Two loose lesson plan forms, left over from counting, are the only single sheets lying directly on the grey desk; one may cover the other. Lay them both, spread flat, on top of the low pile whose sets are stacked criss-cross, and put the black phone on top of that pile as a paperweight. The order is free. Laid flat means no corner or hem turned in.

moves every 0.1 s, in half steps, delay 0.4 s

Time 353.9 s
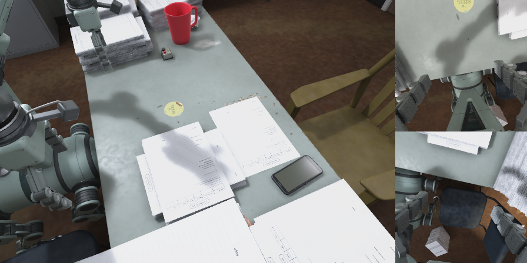C555 R433603300500600500535500406116e361562259 L428611401500600500535500407116e366563458

hold
R500504500 L500504500
R500512500e500512500 L500512500e500512500
R500524500e500526500 L500524500e500526500
R500536500e500536500 L500536500e500536500
R500546500e500542498 L500544500e500540502
R500548500e502544498 L500548500e500544502
R500546500e500542498 L500546500e500544502
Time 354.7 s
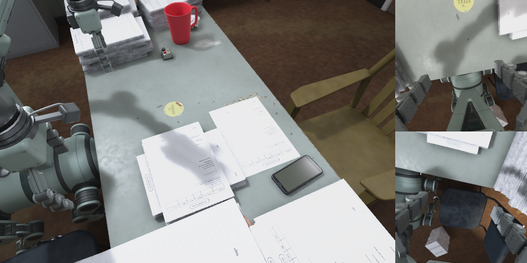C555 R433605300500600500535500406116e361563259 L428613401500600500535500407116e366564458

R500542500e500540500 L500542500e500542500
R500540500e500540500 L500540500e500540500
R500540500e500540500 L500540500e500540500
R500540500e500540500 L500540500e500540500
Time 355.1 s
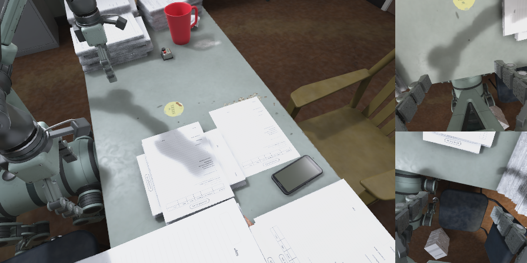C555 R433616300500600500535500406116e361572258 L428623401500600500535500406116e366573458

R500540500e500540500 L500540500e500540500
R500540500e500540500 L500540500e500540500
R500538500e500540500 L500540500e500540500
R500536500e500540500 L500538500e500540500
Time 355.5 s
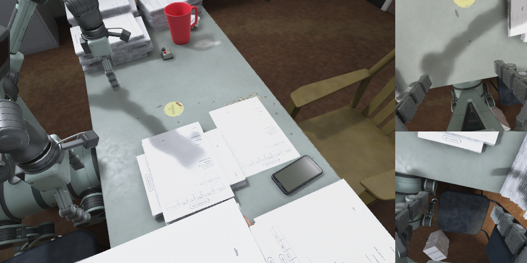C555 R433625300500600500535500406116e361581258 L428632401500600500535500406116e366582458

R500540500e500540500 L500540500e500540500
R500542500e500540500 L500540500e500540500
R500538500e500540500 L500538500e500540500
R500532500e500538502 L500532500e500538498
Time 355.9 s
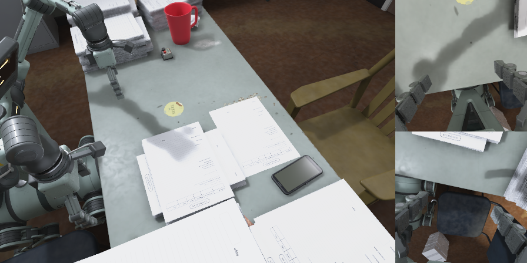C555 R433634300500600500535500406116e361590258 L428641401500600500535500406116e366591458

R500524500e499532506 L500524500e497534496
R500514500 L500512500
R500504500
hold
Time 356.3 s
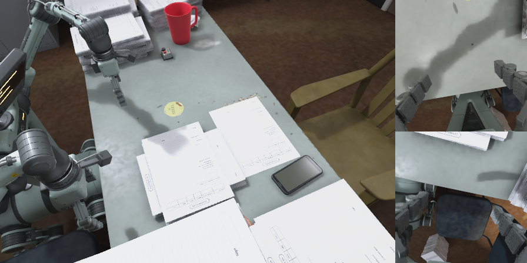C555 R433642300500600500535500406116e361599258 L428650401500600500535500407116e366600458

L500504500
hold
R500500500500500500496
R512502511502500498500
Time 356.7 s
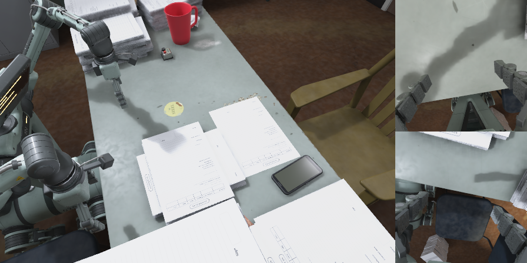C555 R433645300500600500535500406116e361603259 L428652401500600500535500406116e366604458

R528504526503500494489e523500507
R548506542503500490500e540502509
R565508558504500485482e558506510
R578508570508500483500e565504515
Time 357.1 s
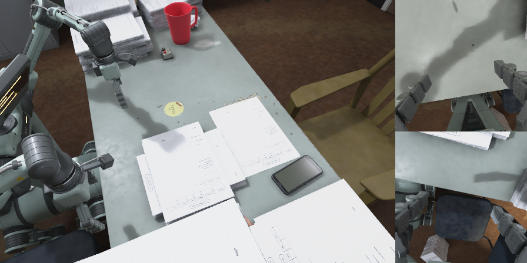C555 R433645300500600500535500406116e361603259 L428652401500600500535500406116e366604458

R587510577509500481488e568504523
R590510580509500479500e567502529
R590510580509500479487e565504531
R590508580509500479500e564504536
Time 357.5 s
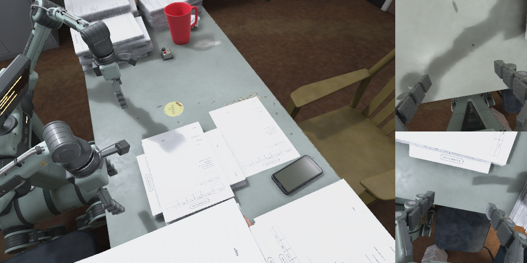C555 R445646311509600503535499406096e369603261 L428652401500600500535500406116e366605458

R592510580509500479488e562508538
R590510582509500477500e564514538
R590508582509500477488e562516540
R590508580509498477500e566524541
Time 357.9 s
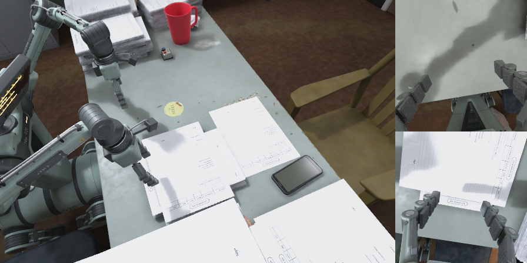C555 R465648329523597508535500406078e385603268 L428652401500600500535500406116e366605458

R590508580509498479488e565528544
R590510578509500479500e565534547
R589512576509500479494e558532551
R580522566508500483500
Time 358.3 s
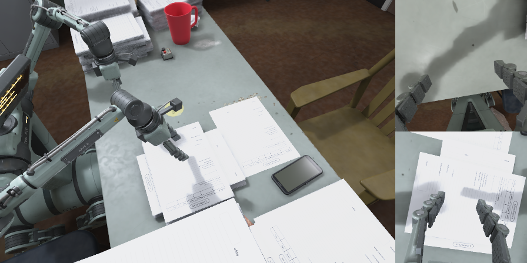C555 R485650347537592514535499406061e399605278 L428652401500600500535500406116e366604458

R568530551506500487500
R557542534
R550552523501500494500
R543552516e529534520
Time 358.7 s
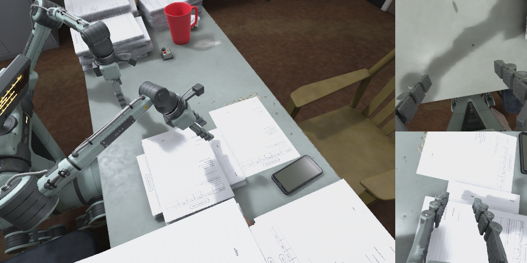C555 R504653364549585519536500407049e414611290 L428652401500600500535500406116e366605458

R534542511e528540512
R521526507e519528505
R506510503
hold
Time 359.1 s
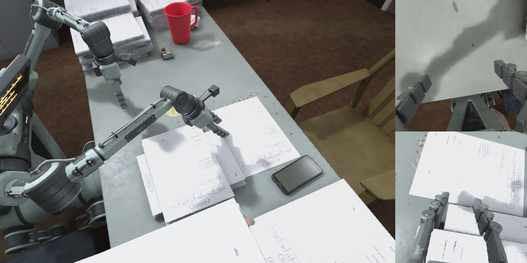C555 R516663371553582520536500407050e421616300 L428652401500600500535500406116e366605458

hold
hold
R500502500
R502508500
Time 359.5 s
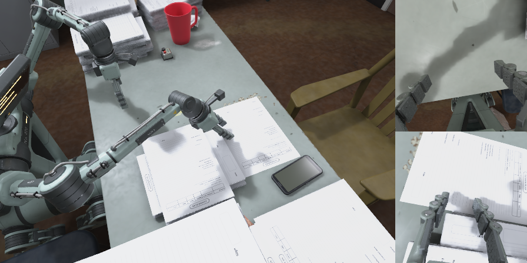C555 R520668372554582520536500407049e425622301 L428652401500600500535500406116e366604458

R502512500
R502512500
R502510500
R500510500
R500512500
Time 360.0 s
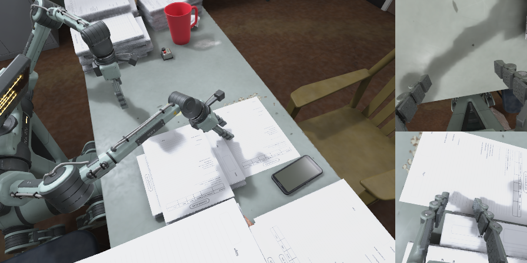C555 R520669372554582520536500407049e425622301 L428652401500600500535500406116e366605458

R500512500
R500514498
R500502500500500500500
hold
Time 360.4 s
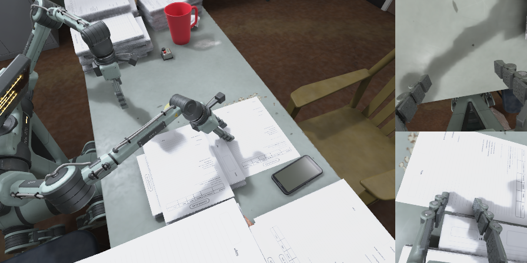C555 R520671372554582520535500407050e425623301 L428652401500600500535500406116e366605458

R502502500
hold
hold
hold
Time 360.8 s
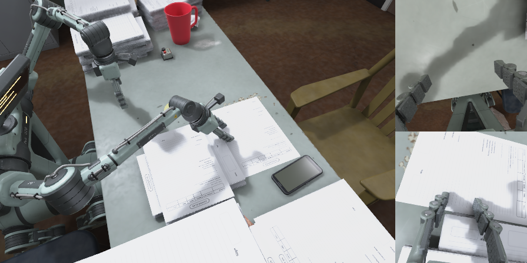C555 R520671372555581521535500407049e425623300 L428652401500600500535500406116e366604458

R500504500498500502500
R500506500498500502490
R500508500500500500490
R500508500500500500490
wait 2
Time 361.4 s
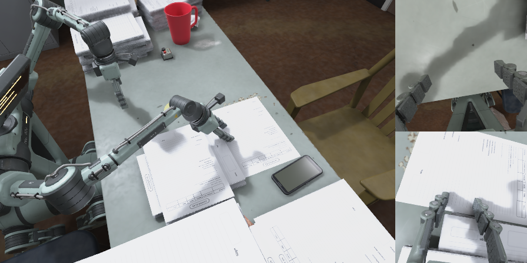C555 R520671372554582520535500406050e426623301 L428652401500600500535500406116e366605458

R500508498498500502490
R502508498498500502490
R502508500500500500490
R500508500500500500490
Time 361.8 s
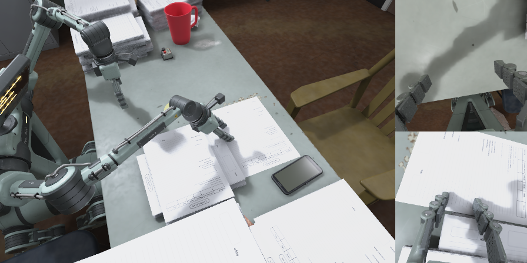C555 R520671372554581521535500406047e425623301 L428652401500600500535500406116e366604458

R500508500498500502490
R502508500498500502490
R500508500500500500490
R500508500500500500492
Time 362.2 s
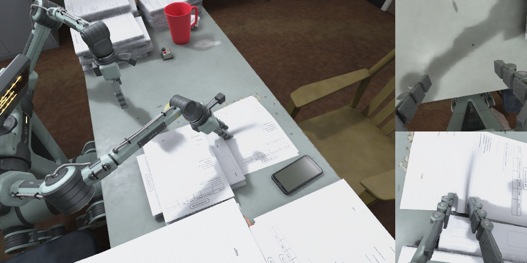C555 R520671372554581521535500407028e425623301 L428652401500600500535500406116e366605458

R500508500498500502493
R500504500498500502494
R500490500500500502495
R500468500
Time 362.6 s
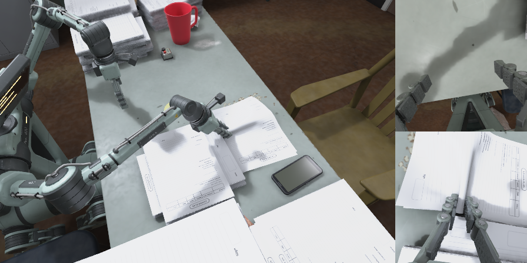C555 R520671372554581521535500407014e425623301 L428652401500600500535500406116e366605458

R500440500500498500500e503502506
R496424501498498500500e509514505
R489420493e507506505
R481416493e500496502
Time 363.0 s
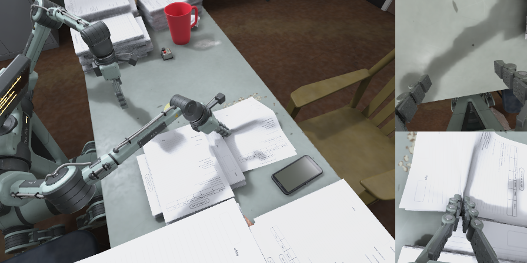C555 R520671372553582520536500407004e426623301 L428652401500600500535500406116e366605458

R477418491e496492501
R477432491e496494501
R481448493e503502504
R487464496e509512505
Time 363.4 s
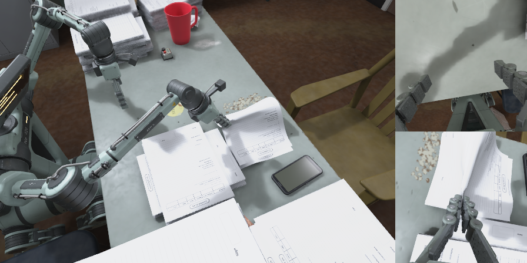C555 R519656372553583520536500407002e426624302 L428652401500600500535500406116e366604458

R494484499e509512505
hold
hold
hold
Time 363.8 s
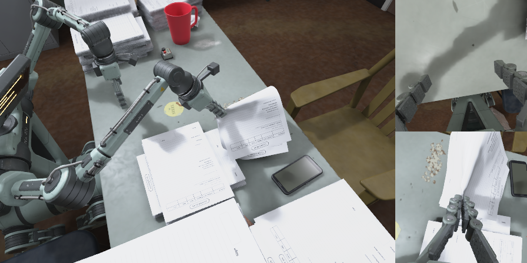C555 R514640370553582520536500407002e426623302 L428652401500600500535500407116e366605458

hold
hold
hold
hold
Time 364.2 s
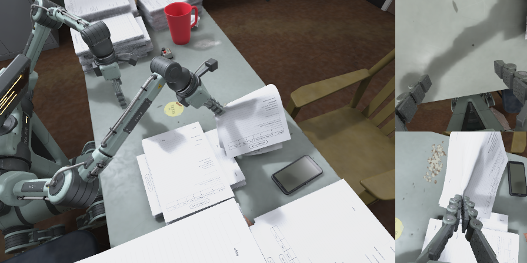C555 R513638369553582520536500407002e427625303 L428652401500600500535500406116e366604458

hold
hold
hold
hold
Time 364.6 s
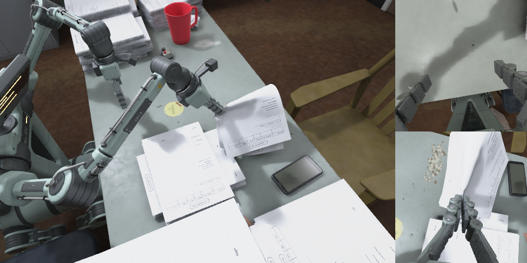C555 R513638369553582520536500407002e427625303 L428652401500600500535500406116e366604458

hold
hold
R500498500e506512503
Re508514503
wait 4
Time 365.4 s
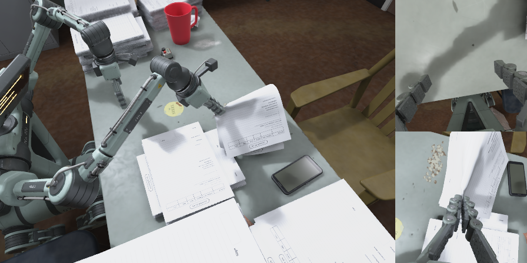C555 R513637369553582520536500407002e427626303 L428652401500600500535500406116e366605458

hold
R496480501503500495500e491486493
R490458501505500489500e482472484
R477440497506500485500e472464472
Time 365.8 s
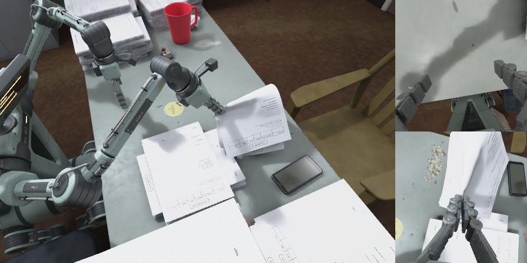C555 R513638370553582520536500407002e428626303 L428652401500600500535500406116e366604458

R466438487506500485500e468468458
R449454465
R432476449502500500500
R423492442499500504500
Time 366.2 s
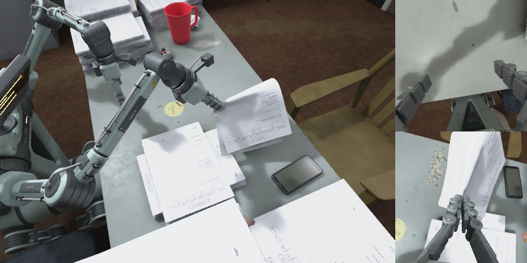C555 R511631370557579522536500407002e426623301 L428652401500600500535500406116e366605458

R420498445497500506500
R418502447497500508500e472512441
R416504447497500508500e474516445
R416504447497500508500e470516448
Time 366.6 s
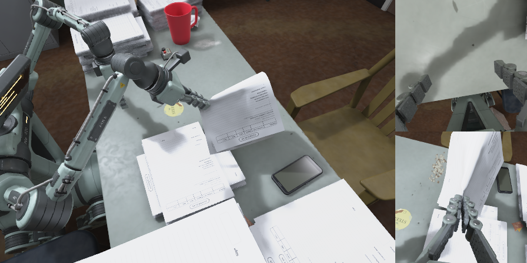C555 R499623361562575524536500407002e419619289 L428652401500600500535500406116e366605458

R418502449497500508500e469514452
R425504452497500508500e472514459
R432504459497500508500e477514467
R447502467497500506500
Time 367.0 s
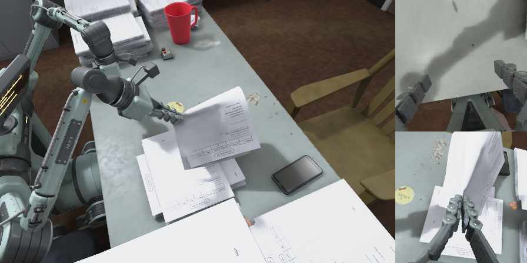C555 R480623349559578522536500407002e412622274 L428652401500600500535500406116e366605458

R462500477
R482500488499500504500
hold
hold
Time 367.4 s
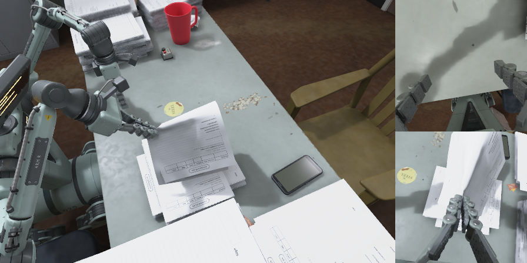C555 R464624339555581521536500407002e405625264 L428652401500600500535500406116e366605458

R500502500
hold
hold
hold
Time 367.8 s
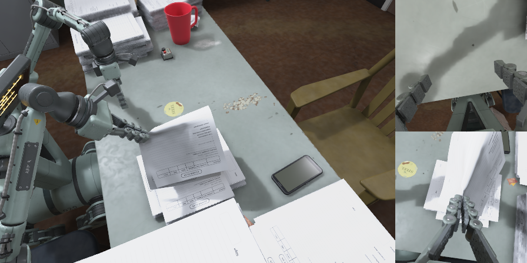C555 R461624337554582521536500407002e403626262 L428652401500600500535500406116e366605458

hold
R497520508
R494542517
R491554525
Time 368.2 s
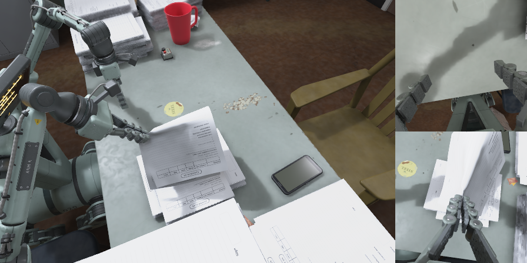C555 R461624337553582521536500407002e403626262 L428652401500600500535500406116e366605458

R488560528
R495566509e504534483
R506568483
R510566472
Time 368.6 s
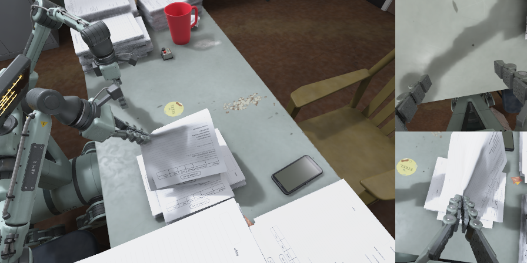C555 R460630340554582520536500407002e403627261 L428652401500600500535500406116e366605458

R509562477
R506562485
R501560494
R500554500
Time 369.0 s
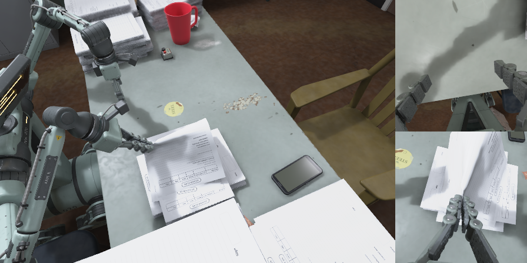C555 R460645340554582520536500407002e403634258 L428652401500600500535500406116e366604458

R500544500498500500518
R500524500
R498510500500500502500
hold
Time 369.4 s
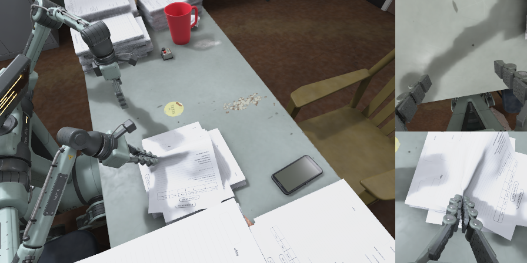C555 R461658337554582521536500407002e400642252 L428652401500600500535500406116e366605458

hold
hold
hold
hold
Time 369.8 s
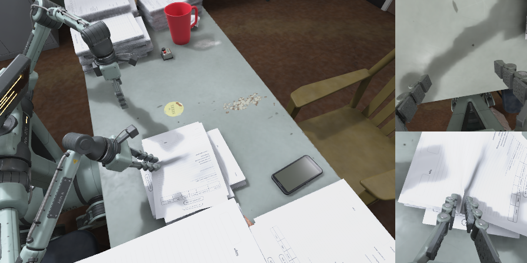C555 R461663337553582520536500407020e400644251 L428652401500600500535500406116e366605458

hold
R502484500500500500509
R506468501500500500520
R511454505e514482516
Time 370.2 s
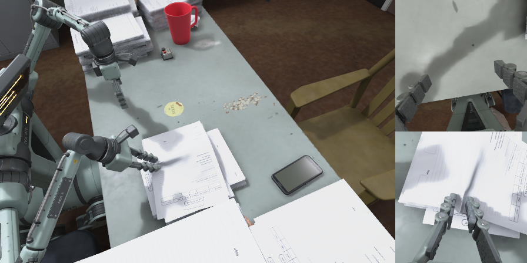C555 R461663337553582520536500407020e400644251 L428652401500600500535500406116e366605458

R515446506
R521446507
R525448509
R521462509
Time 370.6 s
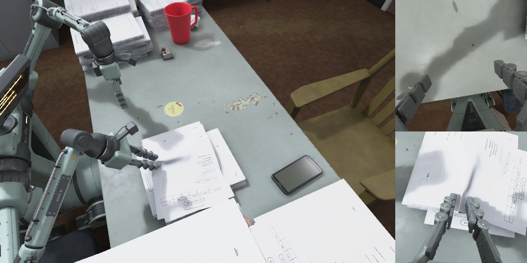C555 R462658338553582520536500407024e400642252 L428652401500600500535500406116e366605458

R515474508
R508486503
hold
hold
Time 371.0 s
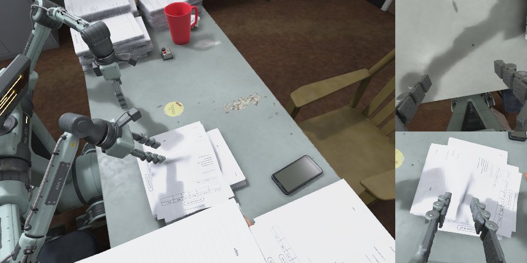C555 R466646339553582521536500407040e404636257 L428652401500600500535500406116e366605458

hold
R502500500
R510498499500500498500
R522496497499500494500
R537494493498500488500
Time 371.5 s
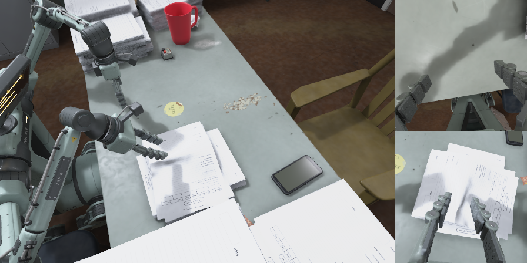C555 R468644340553582520536500407040e405634259 L428652401500600500535500406116e366605458

R553490489498502484500
R569486484495502480500
R582482479492502475500
R593476471490502469500
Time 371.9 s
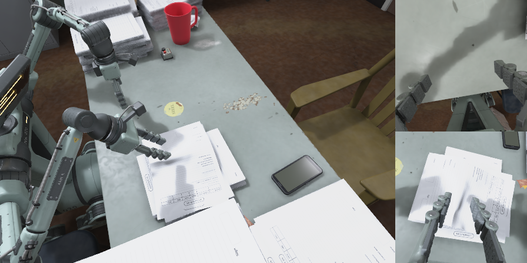C555 R471643339556580520536498407040e405634259 L428652401500600500535500406116e366605458

R602472462485502464500
R606466451478502461500
R609460442472502457500
R610454434463502455500
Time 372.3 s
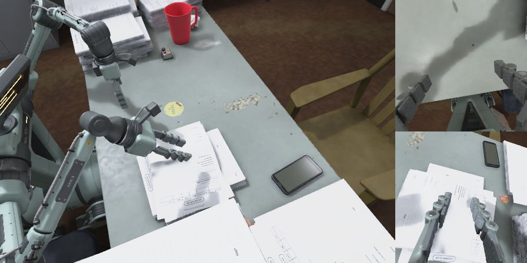C555 R488640335569571516533488406040e406633260 L428652401500600500535500406116e366605458

R607452429455500454500
R601448425445500453500
R590444425435500455500
R581444430425498458500
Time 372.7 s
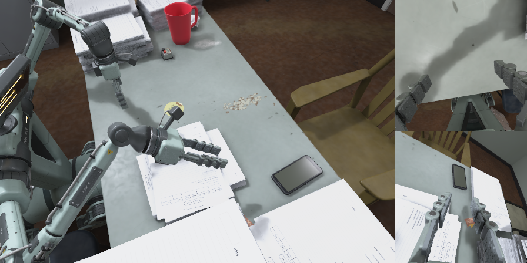C555 R512632324587550504525463411040e407634261 L428652401500600500535500406116e366605458

R570448440418496463500e503494506
R560452453410496466500
R551454477407492469500
R547458504406484475500
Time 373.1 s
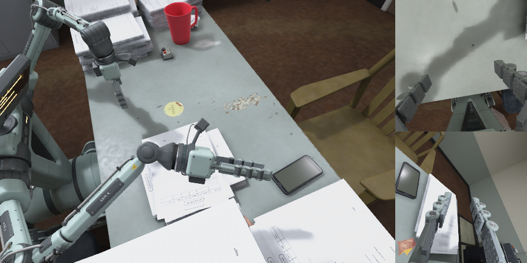C555 R534620307598516490506422437040e409634263 L428652401500600500535500406116e366605458

R540464543408474480500
R531476580413468484500
R521498596420464491500
R515520597427466498500
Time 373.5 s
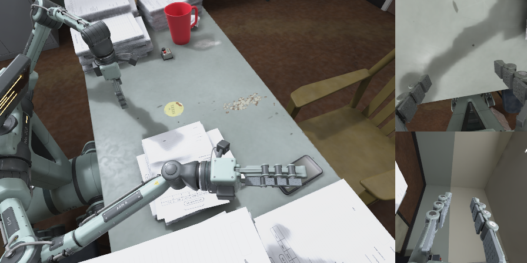C555 R547610300599485493485401500040e411633266 L428652401500600500535500407116e366604458

R512540587432470503500
R512562573432474507500e525504537
R511578553435478513500e525510535
R508586531440482516500e523506533
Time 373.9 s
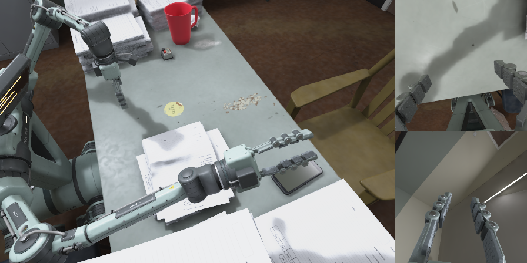C555 R553607317594481528469421553040e416632272 L428652401500600500535500406116e366604458

R504586516444486518500e519504532
R502588500448490519500e518504530
R501584490452494521500e516504528
R497574480456496520500e512504527
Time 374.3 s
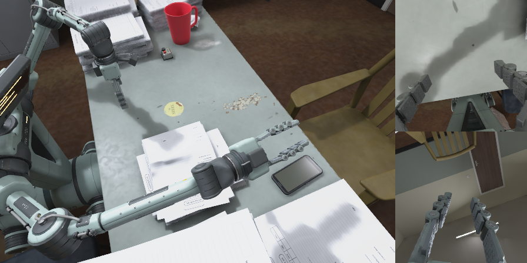C555 R556621332587509549461453579040e421632280 L428652401500600500535500406116e366605458

R495566477463498521500e512506527
R492558475468500519500e511506521
R492548475474502516500e508504517
R493536477480502513500e506502515
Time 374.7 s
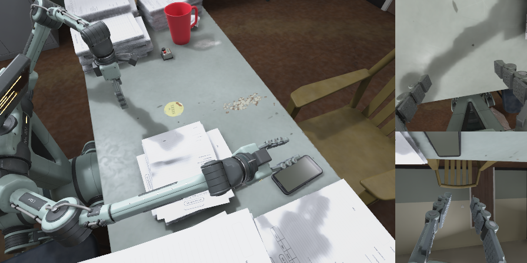C555 R556640331580540545459480589040e425633286 L428652401500600500535500406116e366604458

R494526483485500510500e506502513
R496518488489500508500e504502512
R499508494
hold
